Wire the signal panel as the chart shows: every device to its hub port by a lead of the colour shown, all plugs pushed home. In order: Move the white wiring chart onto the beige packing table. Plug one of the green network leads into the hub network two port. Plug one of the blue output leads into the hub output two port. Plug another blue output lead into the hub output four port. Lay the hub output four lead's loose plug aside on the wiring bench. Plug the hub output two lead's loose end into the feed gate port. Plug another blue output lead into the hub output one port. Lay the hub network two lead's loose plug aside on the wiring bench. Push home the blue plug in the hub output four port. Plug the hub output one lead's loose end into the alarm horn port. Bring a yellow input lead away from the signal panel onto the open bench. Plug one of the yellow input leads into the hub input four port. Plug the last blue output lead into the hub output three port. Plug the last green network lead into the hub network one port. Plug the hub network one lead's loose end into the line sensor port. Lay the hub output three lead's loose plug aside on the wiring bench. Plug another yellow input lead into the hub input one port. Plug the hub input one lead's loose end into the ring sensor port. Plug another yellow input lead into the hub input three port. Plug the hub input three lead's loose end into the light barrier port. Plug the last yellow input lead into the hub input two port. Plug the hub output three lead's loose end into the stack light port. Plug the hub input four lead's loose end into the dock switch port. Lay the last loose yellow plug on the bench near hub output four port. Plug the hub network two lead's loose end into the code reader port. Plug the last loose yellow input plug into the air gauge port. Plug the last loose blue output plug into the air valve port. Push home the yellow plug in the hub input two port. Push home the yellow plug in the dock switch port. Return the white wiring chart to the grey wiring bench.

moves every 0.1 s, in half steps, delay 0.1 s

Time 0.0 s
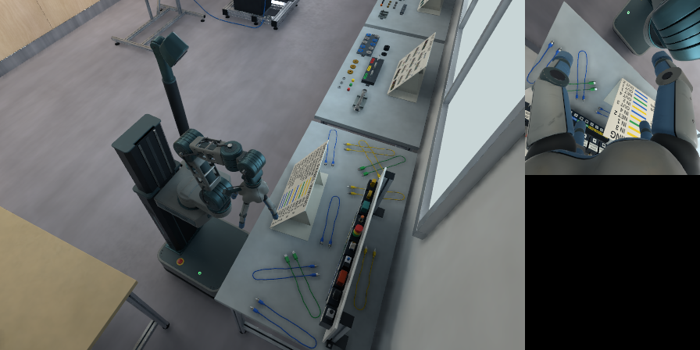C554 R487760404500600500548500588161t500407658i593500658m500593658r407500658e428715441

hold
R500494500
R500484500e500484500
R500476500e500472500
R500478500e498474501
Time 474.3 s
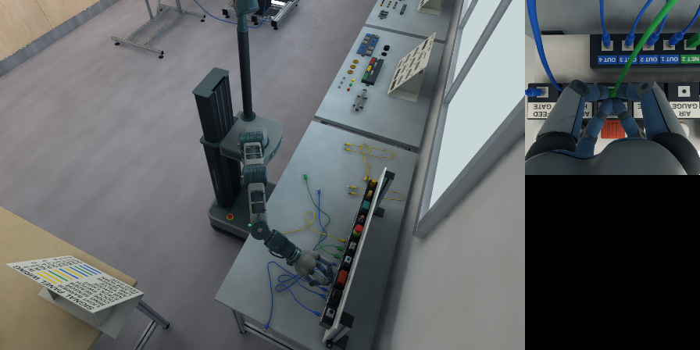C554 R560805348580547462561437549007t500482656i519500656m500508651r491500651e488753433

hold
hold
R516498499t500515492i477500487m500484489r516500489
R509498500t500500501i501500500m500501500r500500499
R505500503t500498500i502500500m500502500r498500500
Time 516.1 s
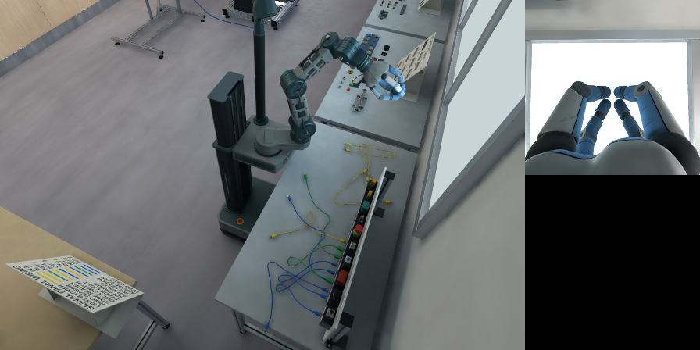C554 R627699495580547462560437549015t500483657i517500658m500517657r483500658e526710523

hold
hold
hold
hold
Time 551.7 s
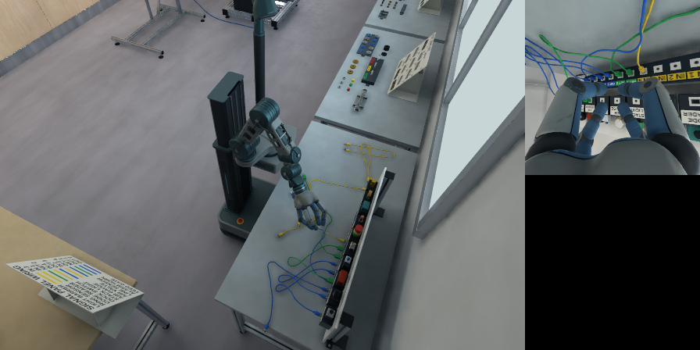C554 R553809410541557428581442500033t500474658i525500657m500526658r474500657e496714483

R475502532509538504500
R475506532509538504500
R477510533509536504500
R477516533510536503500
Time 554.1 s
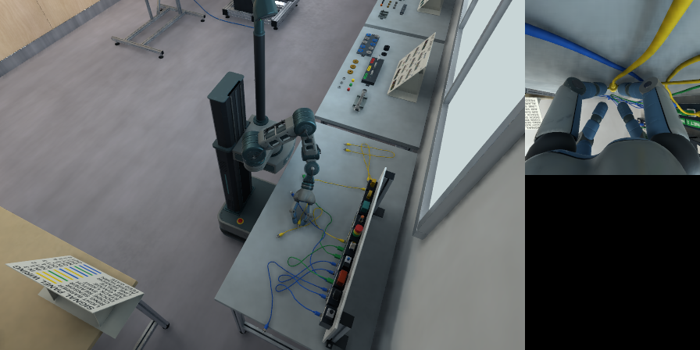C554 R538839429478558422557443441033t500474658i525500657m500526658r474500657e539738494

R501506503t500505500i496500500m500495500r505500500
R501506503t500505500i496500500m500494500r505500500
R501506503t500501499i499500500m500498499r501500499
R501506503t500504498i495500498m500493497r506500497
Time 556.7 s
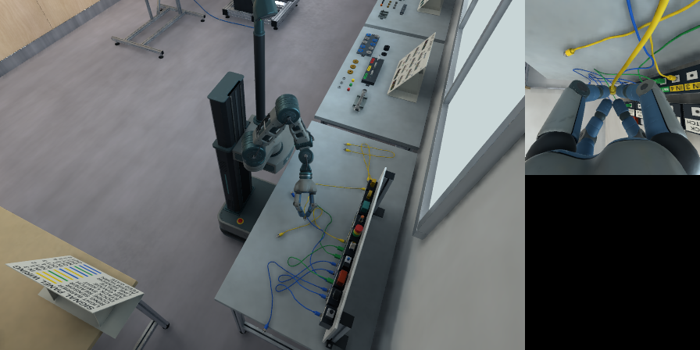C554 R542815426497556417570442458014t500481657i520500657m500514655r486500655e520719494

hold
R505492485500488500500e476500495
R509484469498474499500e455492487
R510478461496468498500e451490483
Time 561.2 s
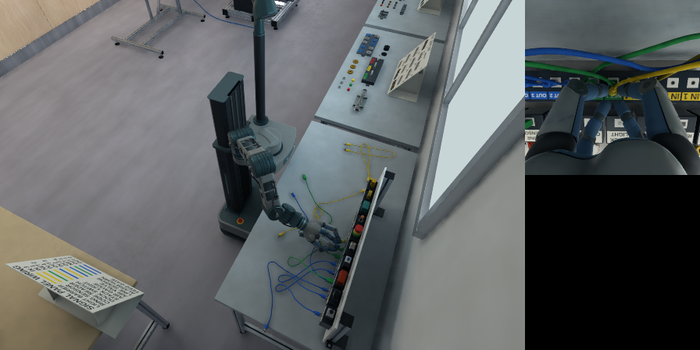C554 R576825393586529457550432554020t500478657i524500657m500517655r483500656e494749446

hold
hold
hold
hold
hold
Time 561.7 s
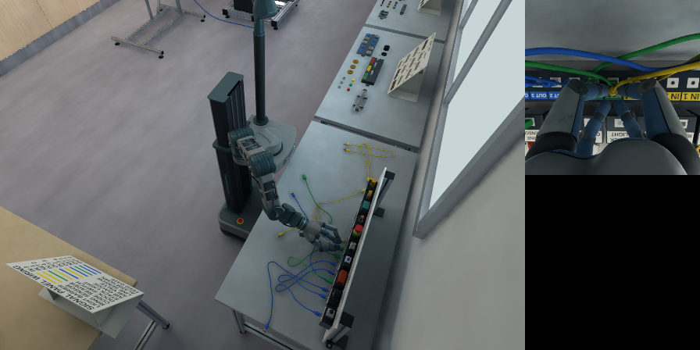C554 R576825393586529457550432554020t500478657i524500657m500517655r483500656e494749446

Rt500502500i498500500m500502502r498500502
Rt500505500i495500500m500500502r500500502
Rt500502500
Rt500501499i497500498m500499499r502500499
Rt500504497i492500496m500495497r506500496
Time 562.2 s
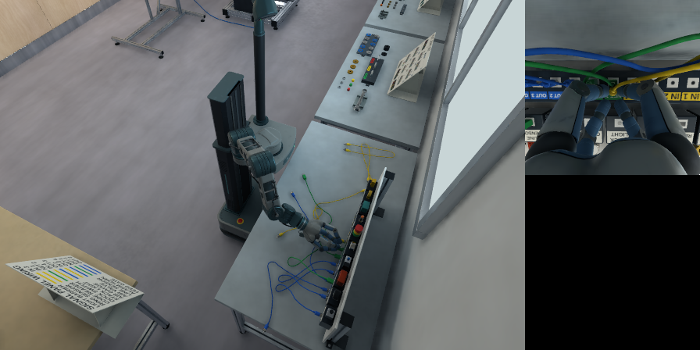C554 R576825393586529457550432554019t500480658i522500658m500517657r482500658e494749446

Rt500506497i492500495m500494496r507500496
Ri492500496m500494497r506500497
Ri492500497
hold
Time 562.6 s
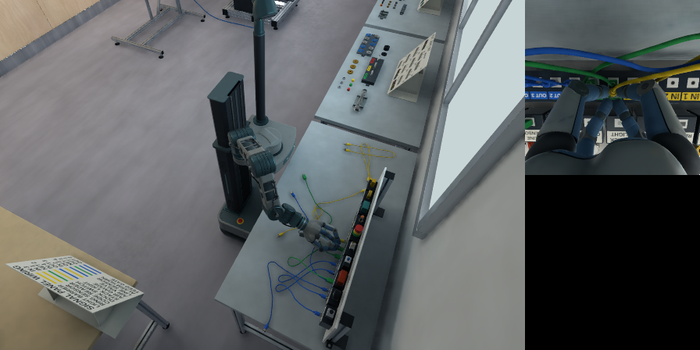C554 R576825393586529457550432554013t500481657i521500656m500512654r488500654e494749446

R496496503
R493490505
R493480519503498504500
R496472536505498509500
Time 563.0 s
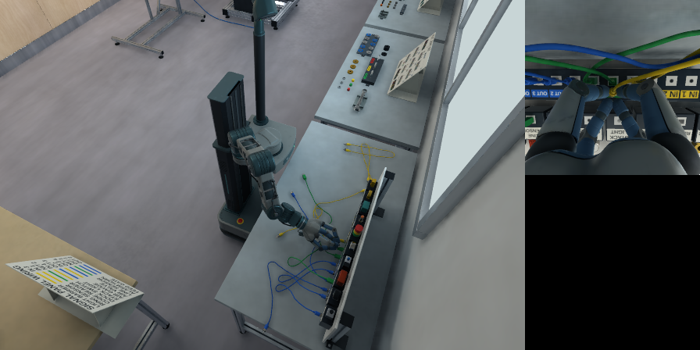C554 R575823394585529457550432554012t500481657i521500657m500512654r489500654e493748447

R508478562507496517500
R525492586509494522500
R540506597511494523500
R546514598511494523500e547452559
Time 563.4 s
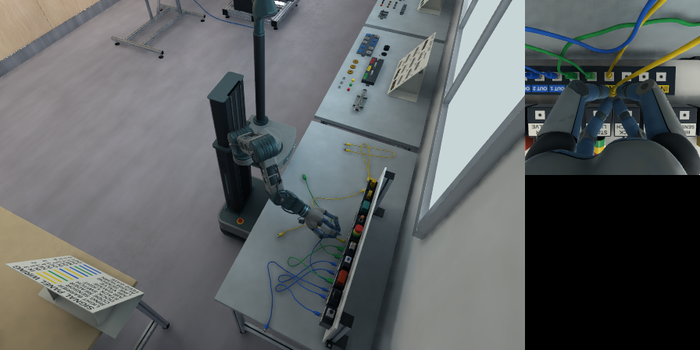C554 R577820409582542462557436552012t500481657i521500657m500512654r489500654e496735455

R548520590509494522500
R547522581507494521500
R548524557507494517500
R542522532505496512500
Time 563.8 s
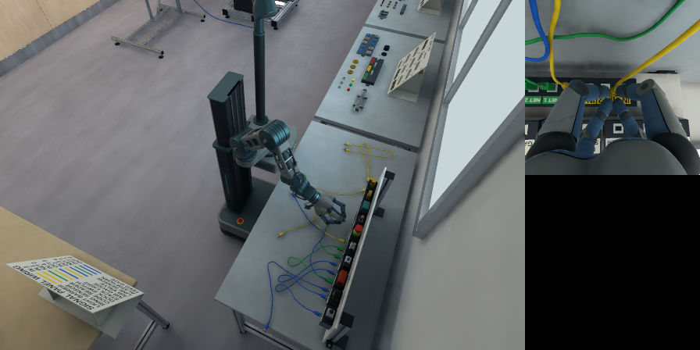C554 R587825427577557469563442551012t500481657i521500657m500512654r489500654e506727466

R525514512
R511506505501500503500
hold
hold
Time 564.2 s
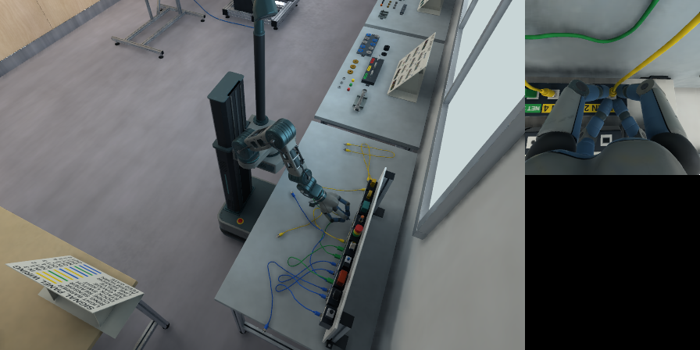C554 R592828430575560471565443550012t500481657i521500657m500512654r489500654e512727467

R504502497501500503500
R507504495501498503500t500512494i481500490m500488493r512500493
R509502495501498503500t500522487i467500478m500474482r525500482
R506500496t500528481i458500468m500467472r533500472
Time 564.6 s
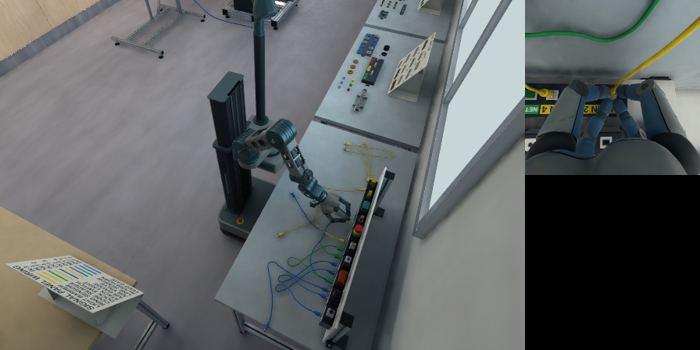C554 R593828429574561472566444551009t500482656i520500656m500510653r491500653e513727466

Rm500468473
Rt500526483r531500474
Rm500469474
hold
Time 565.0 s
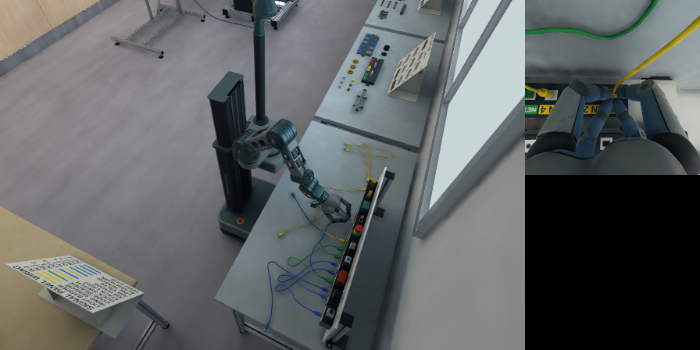C554 R593828429574562472566444551006t500484655i519500656m500509652r492500652e513727466

R503500499
R505502498
R509502495
R509500495
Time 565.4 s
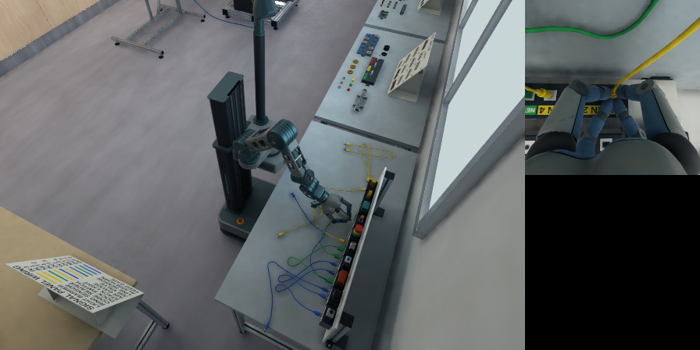C554 R594829429574562472566444551006t500484655i519500656m500509652r492500652e514727466

R509500495
R511498496
R515496496
R518496495
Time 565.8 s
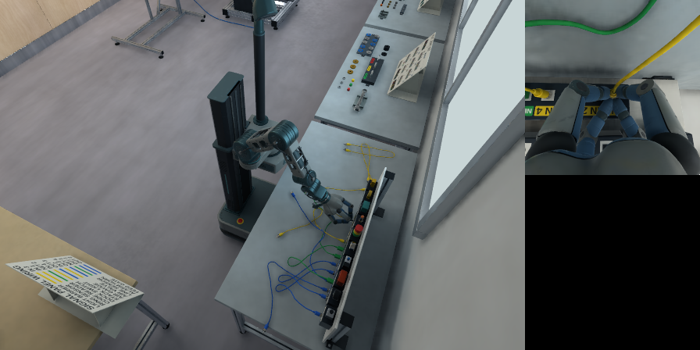C554 R596829428573562472566445550006t500484655i519500656m500509652r492500652e515727466

R521496493
R524494492
R527494491
R521496493
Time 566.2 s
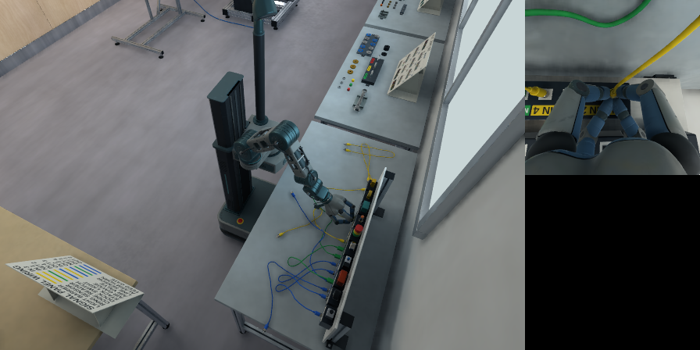C554 R598828427573563472567445550006t500484655i519500656m500509652r492500652e516728465

hold
hold
R511498496t500519489i469500480m500477483r523500483
R505498498t500506498i490500496m500493496r507500496
R503500499t500499500i501500500m500501500r499500500
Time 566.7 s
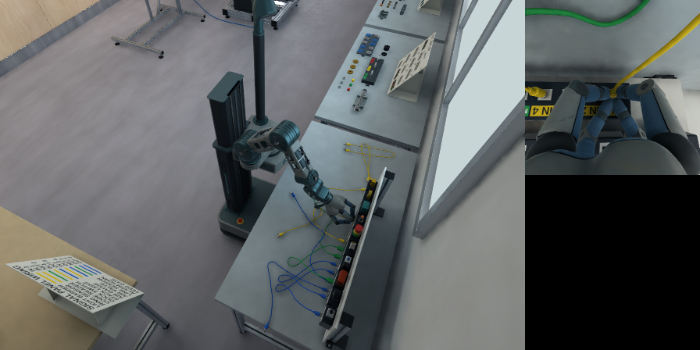C554 R598828427573563472567445550006t500484655i519500656m500509652r492500652e517728465

R500500500t500497500i503500500m500503500r497500500
Rt500497499i503500499m500504499r497500499
R500502500m500503500r497500500
R499500502
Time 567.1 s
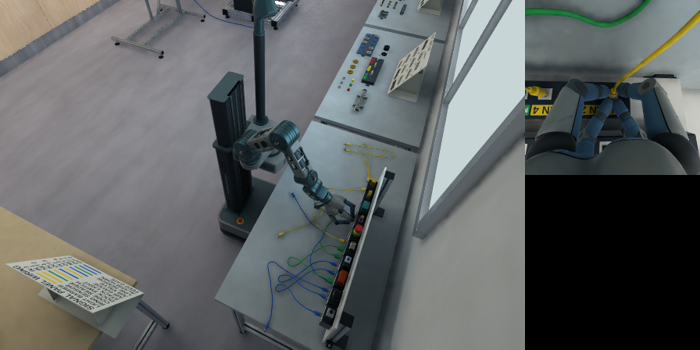C554 R597828427573562472566444551013t500480655i523500657m500512652r489500652e516728465

R496500503t500499500i501500500
R491498505
R483498507
R477494511i499500500
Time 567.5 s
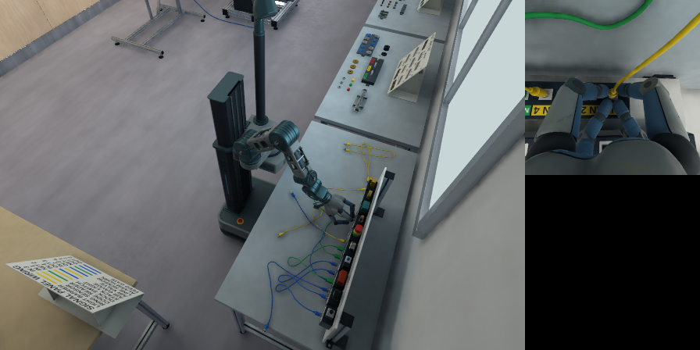C554 R596828428574562472566444551016t500478655i524500656m500514653r487500652e516727465

R472490516t500499501i500500501m500507502r493500502
R461484525t500497502i501500501m500509504r490500504
R451478536t500497502m500510504r490500504
R450472558502496501500m500507503r493500503
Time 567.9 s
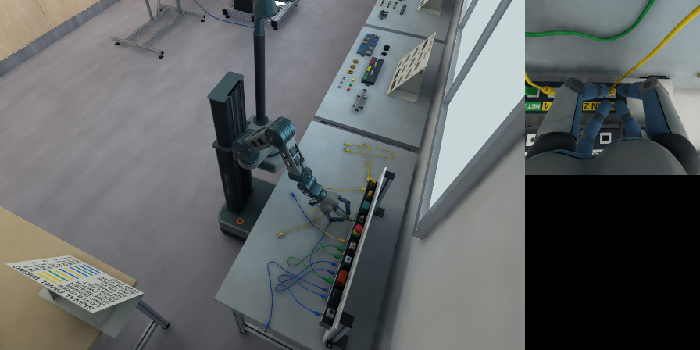C554 R590826431574562472566444551022t500477656i524500657m500518654r482500654e511724468

R455468578503490504500t500498501r495500502e448462552
R477470593503486508500e457464561
R505472600502484510500i501500500e476472559
R535480597504482511500m500501500
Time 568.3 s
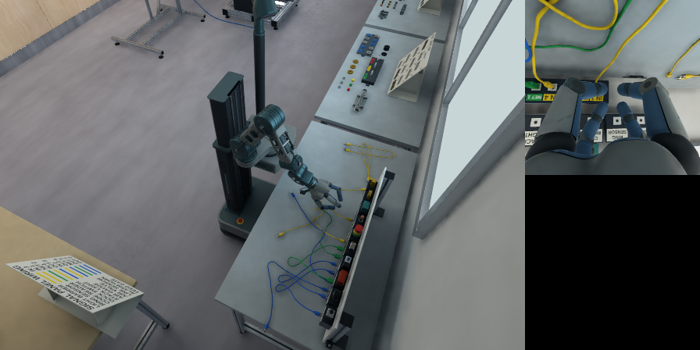C554 R581820447574564477564445554031t500475657i525500657m500525657r475500657e501717479

R557486588504480511500
R574492576503482512500
R586500566501482512500
R595508557500482509500
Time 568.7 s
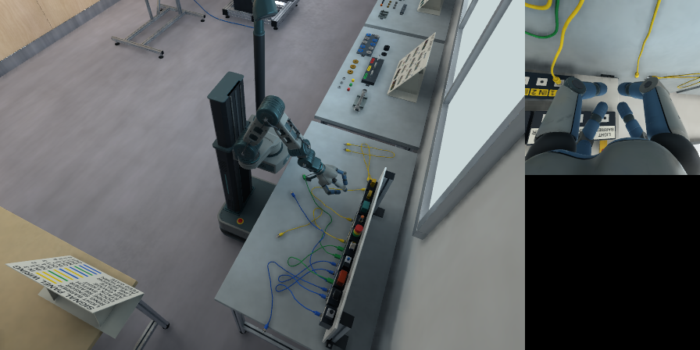C554 R592817466571570488561449561032t500474658i526500657m500525657r475500657e504714486

R597516547500484509500
R599526539500486509500
R595534528501486507500
R577546520502490505500
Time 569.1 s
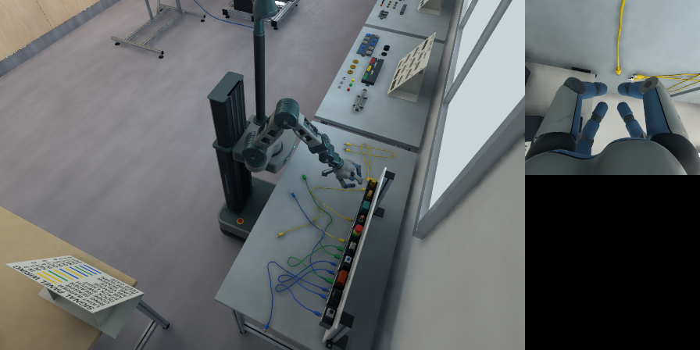C554 R612820477566575496556453568032t500474658i526500657m500526657r475500657e521718485

R553550510501494503500e565542494
R526532506e530528499
R506510501e512510499
hold
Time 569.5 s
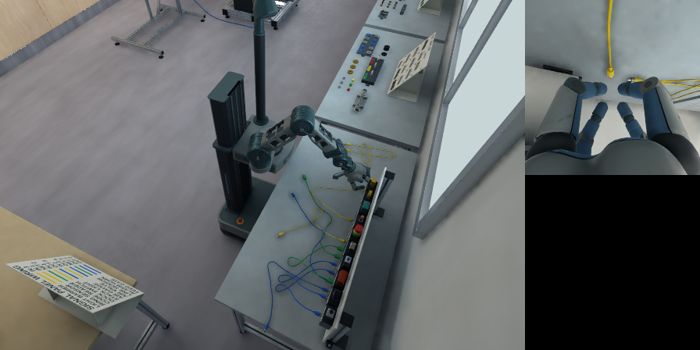C554 R625829480564577501554455571032t500474658i526500657m500526657r475500657e535725484

hold
hold
hold
R503514499499500488500
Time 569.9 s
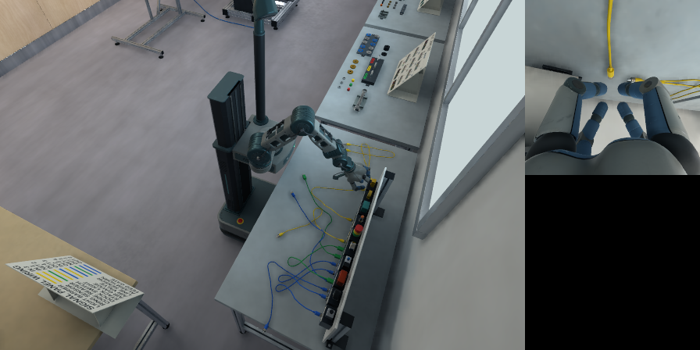C554 R625829480564577500554454571032t500474658i526500657m500526657r475500657e536725484

R506528496499500475500
R503534495501500467500
R500532496500500469500
R499530497499500479500
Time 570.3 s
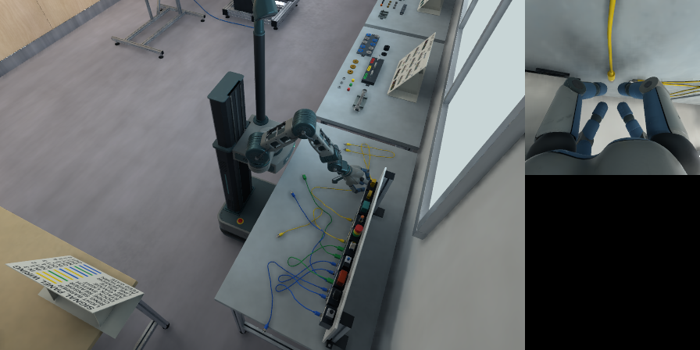C554 R626834479575566500547447571033t500474658i526500657m500526657r474500657e538730483

R500528500500500491500
R500518500
R501510498t500505500i496500500m500496500r505500500
R498506499
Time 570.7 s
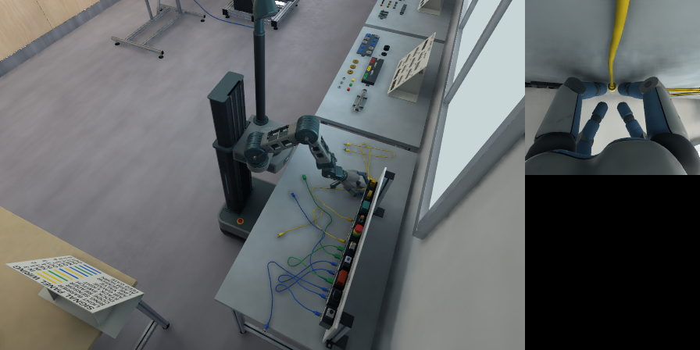C554 R626839479581559500542443571033t500474658i526500657m500526657r474500657e541736481

R497506501t500505500r505500500
R497506501t500505500i496500501m500496501r505500500
R497508501t500501500i501500501m500496501r504500500
Rt500499500m500496500
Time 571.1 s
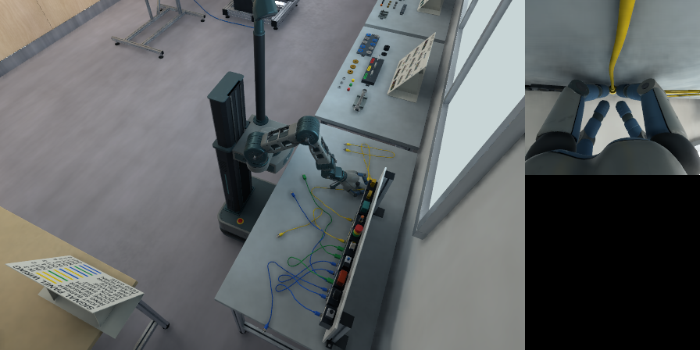C554 R626840479581559500541443571023t500480658i521500657m500522657r480500658e542737481

R498506499t500503498i497500498m500497498r503500498
Rt500506497i493500497m500494496r506500496
hold
Rm500497498r504500498
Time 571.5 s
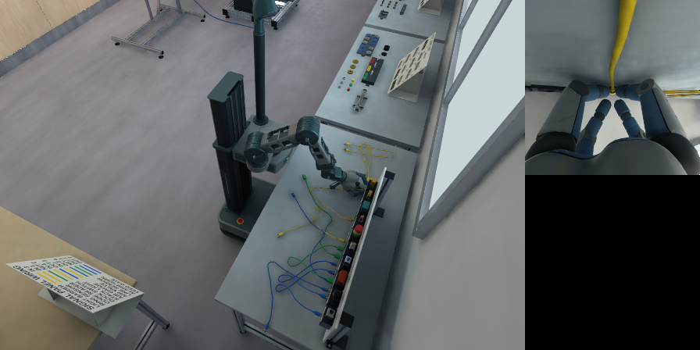C554 R626840479581559500541443571017t500481657i520500656m500517656r484500656e542737481

hold
hold
R498500499
R498496499
R500494500
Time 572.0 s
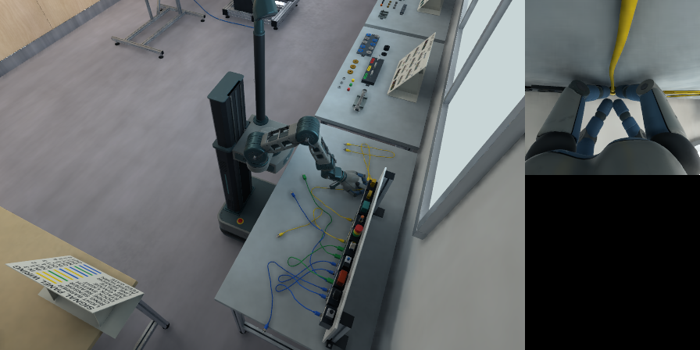C554 R626840479581559500542443571014t500481657i520500657m500514654r488500654e542737481

R500490500t500503499i496500499m500502501r498500501
R495484502i497500499m500503502r497500502
R487474500m500503501e474484503
R476460499
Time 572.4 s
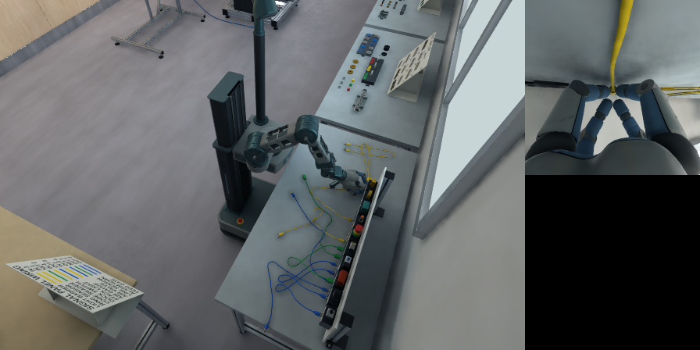C554 R625837479581559500542443571015t500481657i521500657m500515655r486500655e540735481

R463448498
R451440496500498500500
R442440492501496498500
R437440487501494498500t500503499i495500498m500499500r501500499
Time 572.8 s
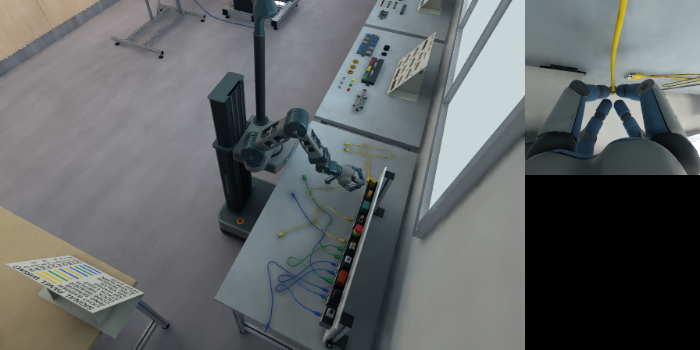C554 R616826478581559500541443571017t500481657i521500657m500517655r485500656e529727482

R436442485501494498500t500504499
R436444480501494498500i494500497m500498499r502500498
R437448474t500505498i493500497m500497499r502500499
R436450467501498498500
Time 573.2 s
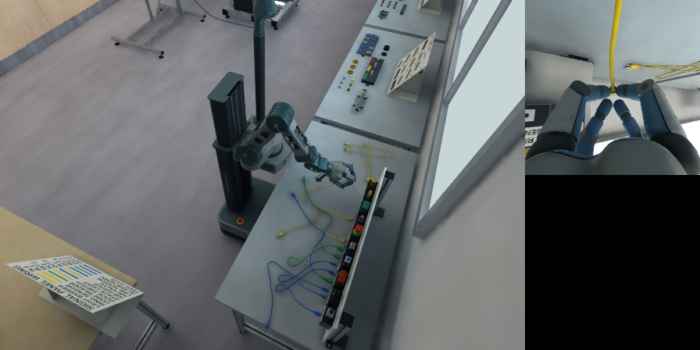C554 R602814475581558503538442573015t500482657i521500657m500516655r487500654e512718481

R437454460499500497500t500504498
R439458452500502496500
R440464449502504496500
R442468441500506496500
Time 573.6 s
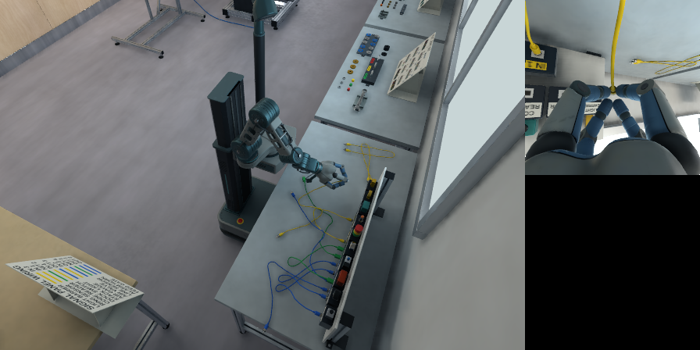C554 R589804466583556502537442572013t500482657i521500657m500514654r488500654e496714482

R444472437500506496500
R448480433501506494500
R450486429501508494500
R453494428501510494500
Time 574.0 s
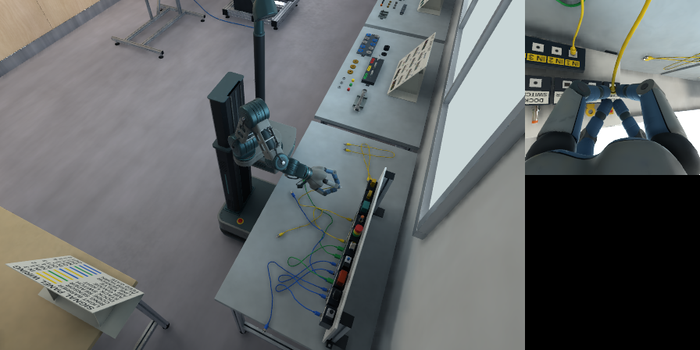C554 R577799452585553498539440570012t500482657i521500657m500514654r488500654e486713482

R456498425499512493500t500502499i495500498m500502501r498500501
R460506423499516493500i496500498m500503501r497500501
R465510421498518490500e484524465
R471516422498518490500e489530459
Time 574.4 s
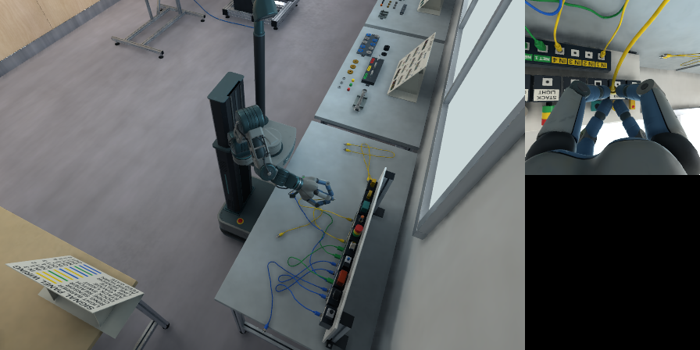C554 R568799436587549490542438566015t500482657i521500657m500515655r486500655e482715476

R476520422499516488500e492532452
R487528418499518488500e500538445
R495532420495518487500e505544444
R504536424494520486500
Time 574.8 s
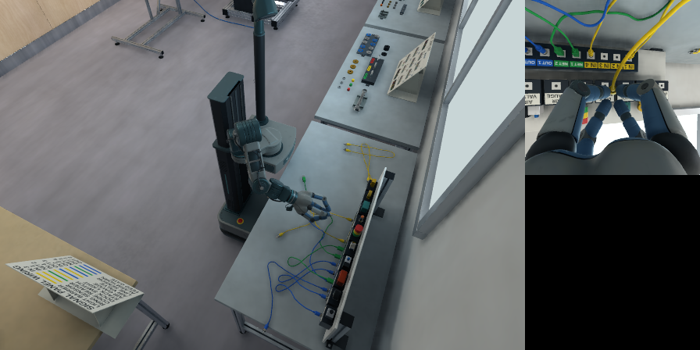C554 R564803418589541478545435562016t500482657i521500657m500517655r485500655e480723465

R510540425494520484500
R517544428495520482500i495500498m500499500r501500500
R523548435494520484500t500503499i494500498r502500500
R530548448495514488500t500504498i493500497m500498499r503500499
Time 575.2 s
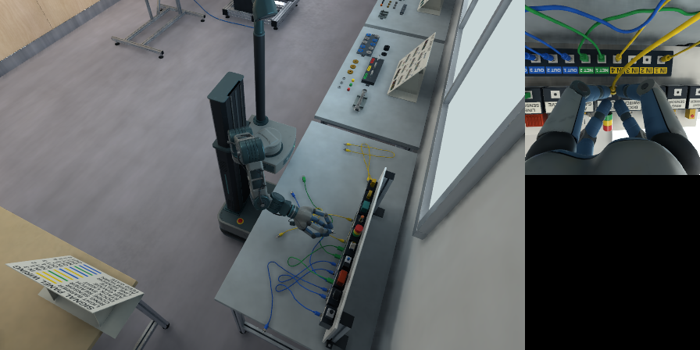C554 R566812402589529465546432558015t500482657i521500657m500516655r485500655e483735452

R537546460m500498499
R535538475498504499500i493500497m500498499r502500499
R528528489
R516514499
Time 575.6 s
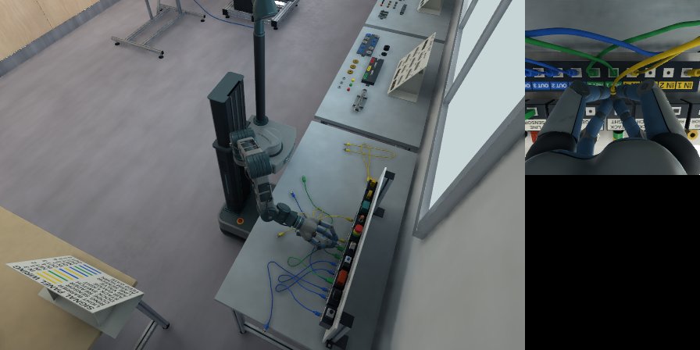C554 R573821394588525460546432557013t500482657i521500657m500514655r488500654e490747443

Rt500503499i494500498m500501500r499500500
R502500501t500502499i496500498m500503501r497500501
R502500501
hold
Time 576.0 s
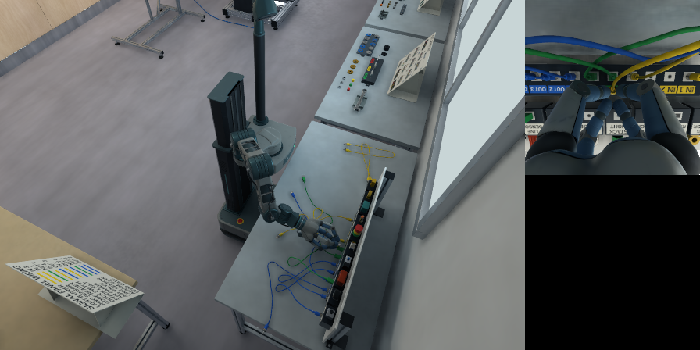C554 R574822394588525459546432557015t500482657i521500657m500516655r487500655e492749443

hold
hold
hold
hold
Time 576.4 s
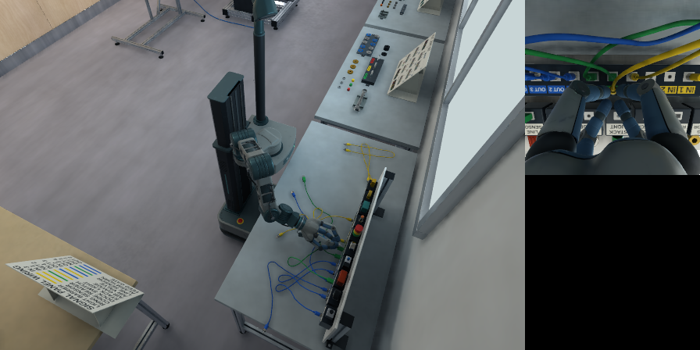C554 R574822394588525459546432557016t500482657i521500657m500517655r485500655e492749443

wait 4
R504506497
R507514495502500501500
R506514496t500501500i497500499m500501501r498500501
R504508500t500498501i499500500m500503502r495500502
